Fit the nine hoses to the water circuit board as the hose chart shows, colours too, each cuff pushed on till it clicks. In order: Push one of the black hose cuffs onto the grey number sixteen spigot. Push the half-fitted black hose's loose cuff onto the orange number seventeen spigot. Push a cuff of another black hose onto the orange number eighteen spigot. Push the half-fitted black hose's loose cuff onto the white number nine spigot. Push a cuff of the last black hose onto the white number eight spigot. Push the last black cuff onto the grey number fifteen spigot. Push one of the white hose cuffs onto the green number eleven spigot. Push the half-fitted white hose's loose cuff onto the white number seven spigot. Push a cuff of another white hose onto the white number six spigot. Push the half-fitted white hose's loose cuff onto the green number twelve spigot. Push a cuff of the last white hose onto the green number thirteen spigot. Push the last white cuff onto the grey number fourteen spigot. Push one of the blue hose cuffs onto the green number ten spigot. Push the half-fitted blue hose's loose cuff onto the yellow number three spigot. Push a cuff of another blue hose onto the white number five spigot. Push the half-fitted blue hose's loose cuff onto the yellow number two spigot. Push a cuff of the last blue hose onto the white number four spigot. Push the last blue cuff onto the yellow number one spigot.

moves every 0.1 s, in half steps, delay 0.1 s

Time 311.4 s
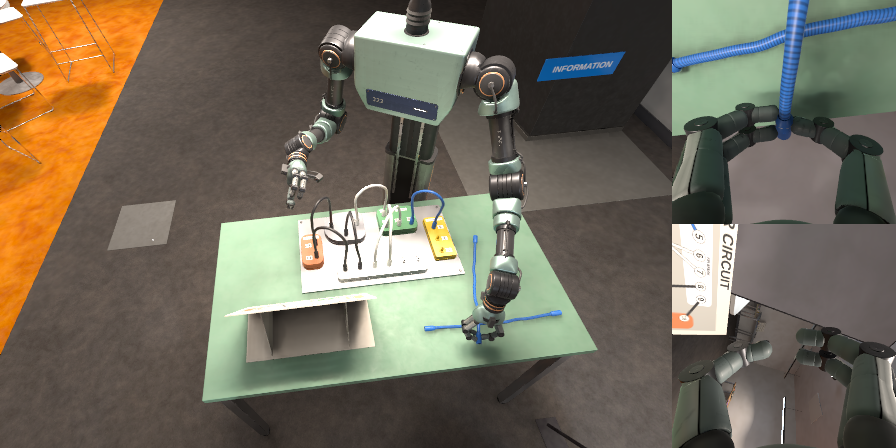C552 R464692424500501400540408499023t500480629i512519631m488520631e489716554 L601783359489596474598506482010t500514629i512488630m488487631e625708450

L480462519526508513500
L475458524528508517500
L469454528531508520500t500485491i500513493m500514492
L466454534532506521500
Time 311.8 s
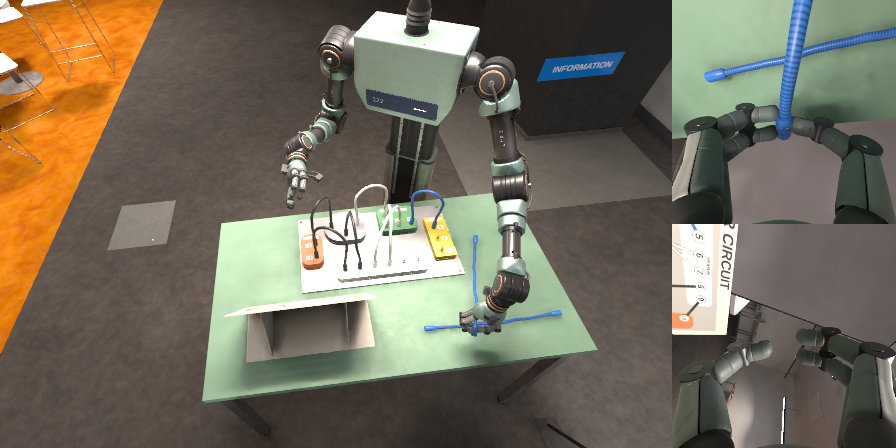C552 R464692424500501400540408499023t500480629i512519631m488520631e489716554 L596776363479597492596519478010t500514629i512488630m488487631e626705445

L465452535532504521500
L462454538533502523500
L461458540533500523500
L459462541533498520500
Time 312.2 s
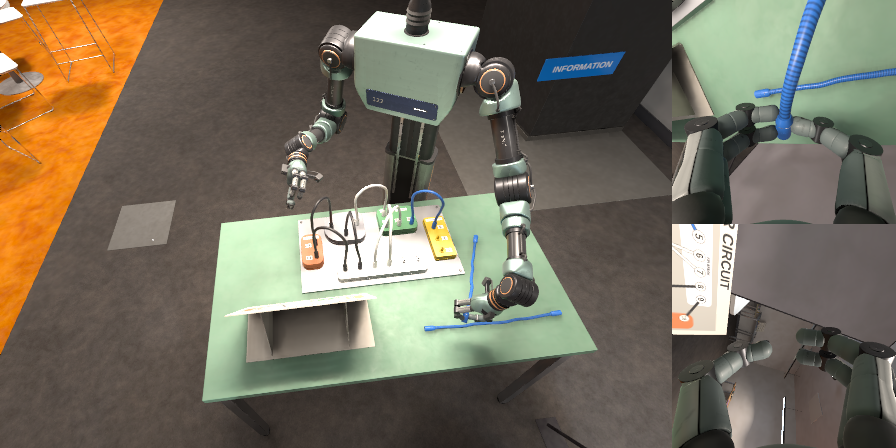C552 R464692424500501400540408499023t500480629i512519631m488520631e489716554 L588767371464592515591538483010t500514629i512488630m488487631e625702440

L461464545533496520500
L459468547535494518500
L460470550536492517500
L457474553536492514500
